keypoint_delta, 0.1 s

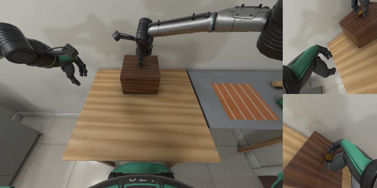R -3 341 495, -2 100 4, 7 -4 100, 40, tips 15 18 125, 24 73 126, 6 73 125, -10 42 59, -22 41 54. L -256 308 329, 0 100 -1, -2 -1 -100, 40, tips 15 -20 124, 24 -74 125, 7 -75 125, -10 -40 66, -22 -39 60. Base. Head 0 45. Camera 498, 0 78 62, 100 0 0

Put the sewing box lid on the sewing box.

R500500500500501496500501505t500500500i500503500m500503500r500499504l501499503 Lt500500500r500500500l501500499 B500500500
